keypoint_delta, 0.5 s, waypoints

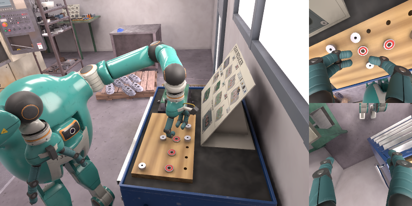R -303 461 388, 0 100 0, 60 0 80, 126, tips 0 -75 146, 12 74 147, -12 74 147. L 41 516 622, 0 100 0, -59 0 -80, 34, tips 0 26 129, 12 -25 131, -12 -25 131. Base. Camera 1534, -4 52 85, 100 8 0

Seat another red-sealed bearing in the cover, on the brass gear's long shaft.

R500500500i500500500m500500500 L500501494503501504497500498t500500500i500501500m500500499
